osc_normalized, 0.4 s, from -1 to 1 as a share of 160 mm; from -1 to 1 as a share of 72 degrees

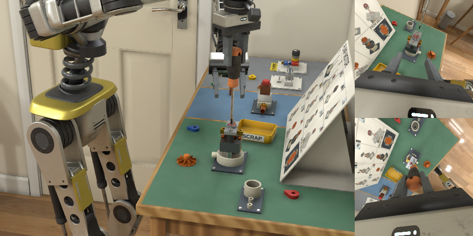R 500 -66 302, -1 1 -100, -51 -86 0, 32. L 443 65 156, 34 -71 -61, -90 -43 1, 60. Base. Camera 944 -1324 753, -39 82 -42, 90 43 1

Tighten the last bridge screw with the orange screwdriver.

[-0.002, 0.008, -0.005, 0.004, -0.009, 0.668, 0.59, 0.000, 0.000, 0.000, 0.000, 0.000, 0.000, -0.09, 0.000, 0.000, 0.000]
